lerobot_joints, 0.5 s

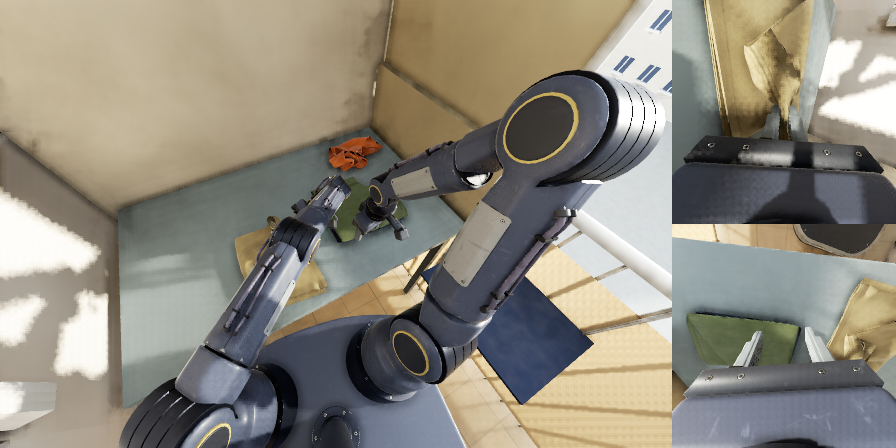R joints -11 18 -16 126 -24 27 -6, 386 -232 932, 17 6 -98, -35 94 0, 60. L joints -39 104 -24 23 -30 113 48, 512 -3 849, -15 86 -49, -9 49 87, 11. Torso joints 539. Base. Camera 41 -24 1541, 54 -17 -83, -31 -95 0
{"right_j1.pos": -10.9, "right_j2.pos": 17.7, "right_j3.pos": -16.4, "right_j4.pos": 126.1, "right_j5.pos": -23.8, "right_j6.pos": 27.5, "right_j7.pos": -6.0, "right_grip.pos": 54, "left_j1.pos": -38.9, "left_j2.pos": 103.6, "left_j3.pos": -24.3, "left_j4.pos": 23.1, "left_j5.pos": -30.3, "left_j6.pos": 112.7, "left_j7.pos": 47.7, "left_grip.pos": 10, "t1.pos": 538.8, "forward.pos": 0.0, "left.pos": 0.0, "turn_left.pos": 0.0}

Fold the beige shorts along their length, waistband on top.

{"right_j1.pos": -10.7, "right_j2.pos": 18.2, "right_j3.pos": -16.5, "right_j4.pos": 126.2, "right_j5.pos": -23.9, "right_j6.pos": 26.8, "right_j7.pos": -6.0, "right_grip.pos": 54, "left_j1.pos": -41.4, "left_j2.pos": 111.1, "left_j3.pos": -57.6, "left_j4.pos": 16.5, "left_j5.pos": 0.2, "left_j6.pos": 114.3, "left_j7.pos": 40.9, "left_grip.pos": 6, "t1.pos": 541.8, "forward.pos": 0.1, "left.pos": -0.1, "turn_left.pos": 0.0}
